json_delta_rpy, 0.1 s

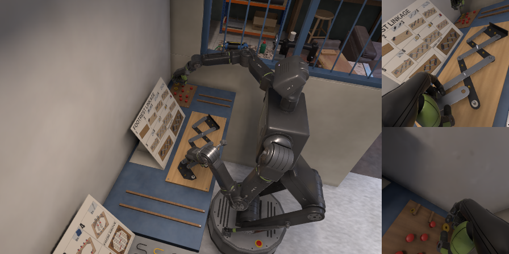R 600 -447 890, 0 0 -100, 99 -17 0, 9, tips 17 30 106, 18 64 108, 7 43 74, -10 40 66, -21 39 60. L 366 123 874, -6 -10 -99, -80 60 -1, 12, tips 18 -28 107, 18 -64 109, 6 -45 63, -10 -43 56, -22 -42 51. Base. Camera 270 936 1950, 12 -69 -71, -98 -21 4

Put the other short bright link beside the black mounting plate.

{"left": {"position": {"x": -2.9, "y": 1.4, "z": -10.2}, "rotation": {"roll": -0.4, "pitch": 0.5, "yaw": 1.7}, "grip": 0.00}}
